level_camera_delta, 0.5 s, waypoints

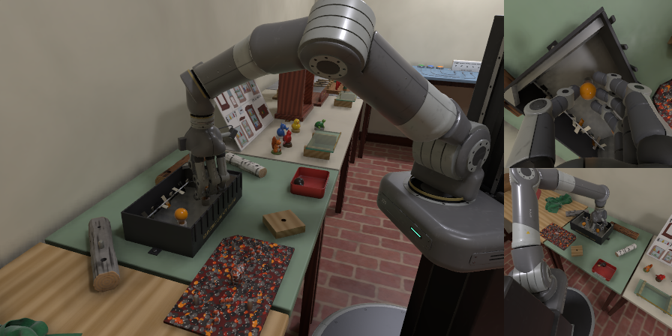R -118 470 873, 0 100 1, 54 1 -84, 25, tips 0 -26 177, 30 17 178, 0 22 176, -30 17 178. Base. Camera 528, 1 43 90, 100 -2 0

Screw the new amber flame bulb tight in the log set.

R502501502500501500525t500484498i500500500m500511499r500499500 B500500500
